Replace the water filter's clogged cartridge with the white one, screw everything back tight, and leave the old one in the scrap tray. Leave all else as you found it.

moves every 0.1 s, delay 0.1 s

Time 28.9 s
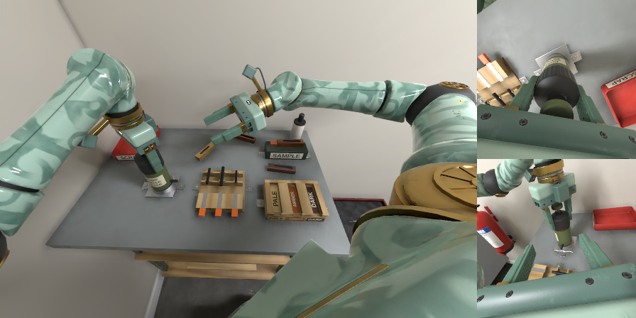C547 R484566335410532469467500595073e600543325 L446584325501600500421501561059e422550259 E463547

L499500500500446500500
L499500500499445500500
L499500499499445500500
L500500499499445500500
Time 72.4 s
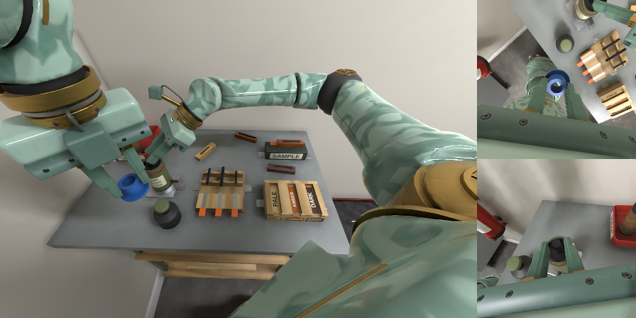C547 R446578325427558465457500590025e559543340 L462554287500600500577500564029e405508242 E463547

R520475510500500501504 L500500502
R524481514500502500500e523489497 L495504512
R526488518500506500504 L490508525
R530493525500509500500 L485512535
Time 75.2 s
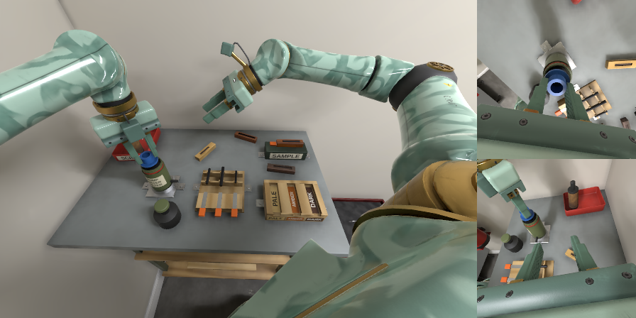C547 R480565352419558488485500599047e591537331 L445578324500600501577500564029e416531258 E463547

L500518500
L501517499
L501518499
L500514499
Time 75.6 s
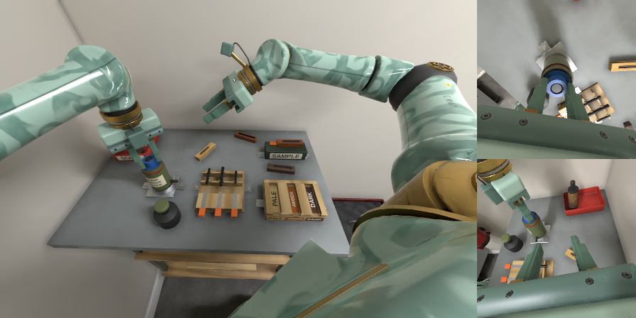C547 R479565352419558488485500599047e591537331 L445582324499600501577500564029e416534258 E463547

hold
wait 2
L500507499
L500504499
L500502499
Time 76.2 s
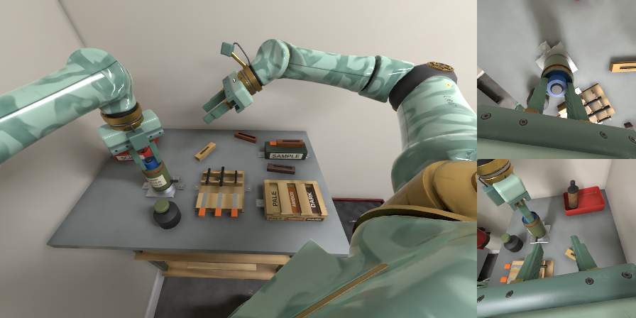C547 R480565352419558488485500599047e591537331 L445583324500600500577500564029e416534258 E463547

L500500499500500500510
L500499499500500500508
hold
hold
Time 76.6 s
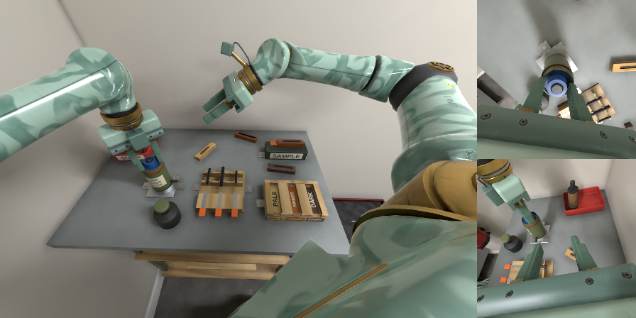C547 R480564351419558488485500599047e591537331 L445583324500600500577500564037e416534257 E463547

hold
L500495499
L500491499
L500489500
L501490500
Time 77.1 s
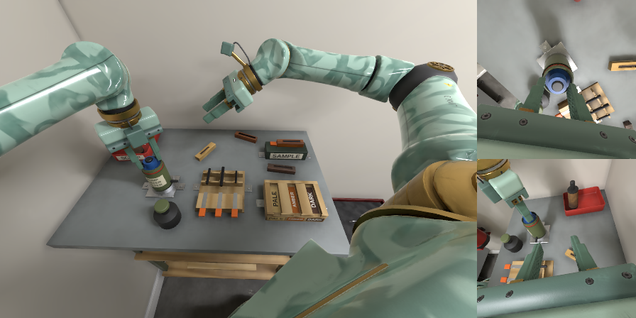C547 R480564351419558488485500599047e591537331 L445581324500600500577500564037e416533257 E463547

L501493500
L500497499
hold
L500500499500500500486
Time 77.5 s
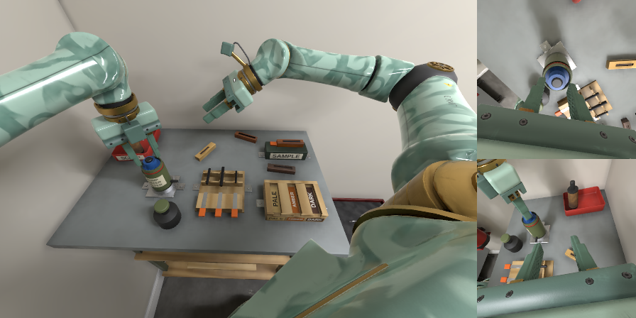C547 R480565351419558488485500599047e591537331 L445578324500600500577500564037e416531257 E463547

hold
hold
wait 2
L500502500
L500504500
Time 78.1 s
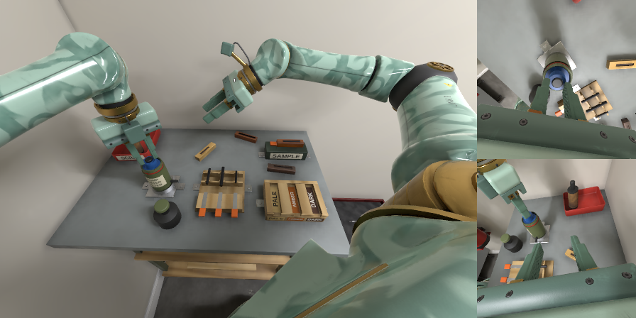C547 R480565351419558488485500599047e591537331 L445579324500600500577500564023e416531257 E463547

L500505500
L500505499
L500507499
L500509499
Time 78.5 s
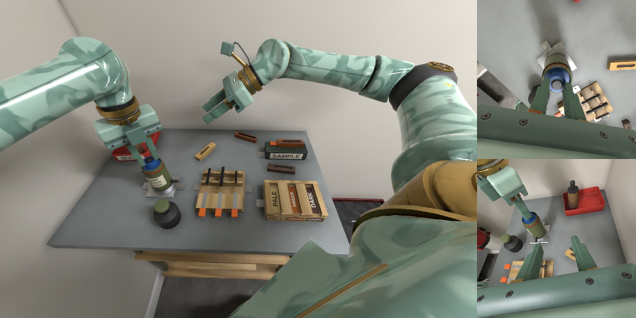C547 R480565352419558488485500599047e591537331 L445580324500600500577500564023e416532258 E463547

L500511499
L500513499
hold
L500513499
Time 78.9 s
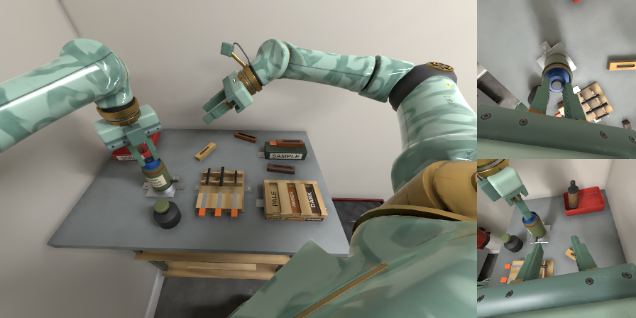C547 R479565352419558488485500599047e591537331 L445580325499600501577500564023e416532258 E463547

hold
hold
L500514499
L500515499
L500516499
hold
L500517499
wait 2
L500513499
L500508499
L500504499
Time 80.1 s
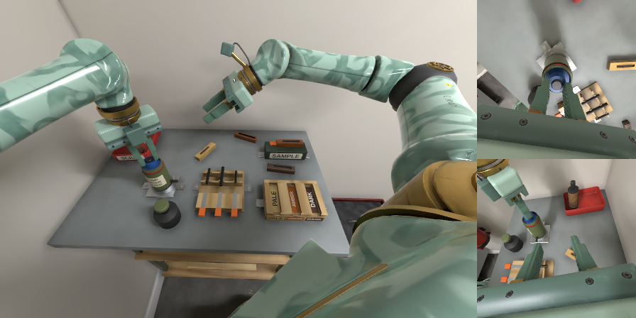C547 R480565352419558488485500599047e591537331 L445580325499600501577500564023e416532258 E463547

L500501499499500499524
L500500499
hold
hold
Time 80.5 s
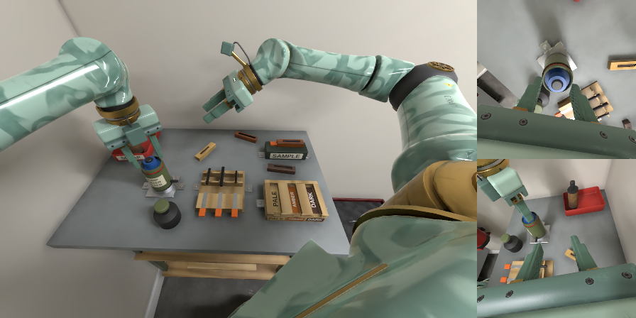C547 R480564351419558488485500599047e591537331 L445580324500600500577500564047e416532257 E463547

L501497499
L500486499
L500475498500500501504
L503475493500497501500
L507482487500494500511
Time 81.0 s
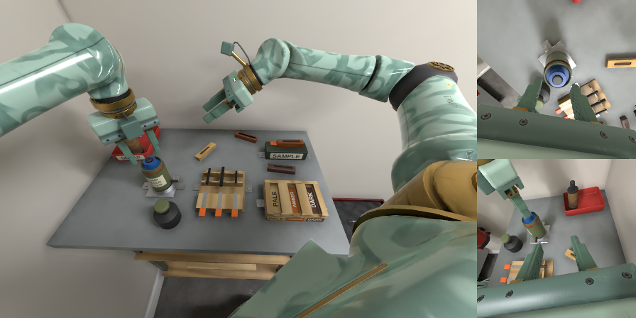C547 R480564351419558488485500599047e591537331 L445574324500600500577500564051e417528257 E463547

L509493480500491500500e488493491
L511501474500488500511e485497490
L513504470499485500500
L514506469499485499507
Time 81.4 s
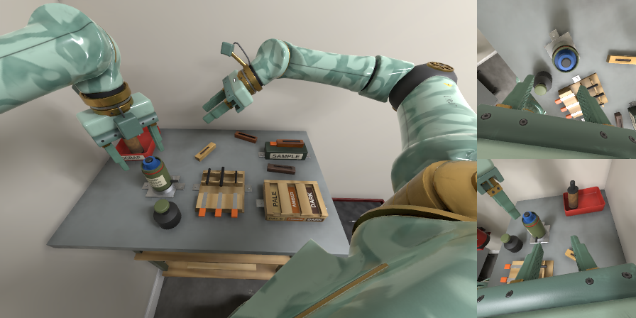C547 R480565352419558488485500599047e591537331 L449570316499600501568500574073e412524254 E463547

L514510472500487499500
L511515477500489500500
L508524483499494500500
L506533487
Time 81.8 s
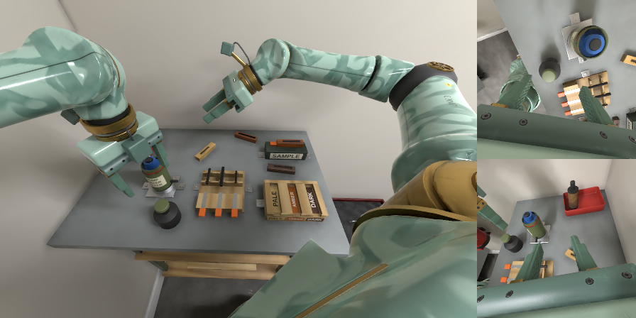C547 R480564352419558488485500599047e591537331 L455575304500600501552500586080e407522249 E463547

L504532490
L503526493
L502515496
hold
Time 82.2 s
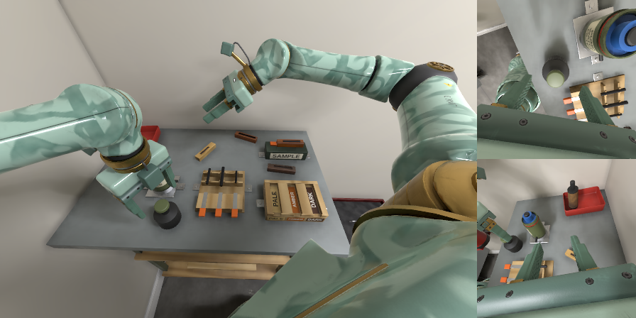C547 R480565351419558488485500599047e591537331 L456588300500600500550500586080e405529249 E463547

hold
hold
L500514500e499514500
L500529499e498525500
